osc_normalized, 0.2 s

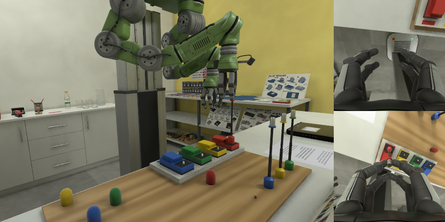R 384 14 987, 0 0 -100, 29 -96 0, 6, tips 18 -10 146, 18 11 147, -18 5 145, -18 -5 145. L 221 180 916, 0 0 -100, -4 -100 0, 49, tips 18 33 147, 18 -32 147, -18 -32 147, -18 32 147. Base. Camera 727 -676 1057, -68 71 -17, 72 69 -3

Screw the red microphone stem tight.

[0.004, 0.048, -0.001, -0.002, 0.001, -0.688, 1.00, 0.000, 0.000, 0.000, 0.000, 0.000, 0.000, 0.000, 0.000, 0.000, 0.000, 0.000, 0.000, 0.000, 0.000, 0.000, 0.000, 0.000, 0.000, 0.21, 0.000, 0.000, 0.000, 0.000, 0.000, 0.000, 0.000, 0.000, 0.000, 0.000, 0.000, 0.000, 0.000, 0.000, 0.000]
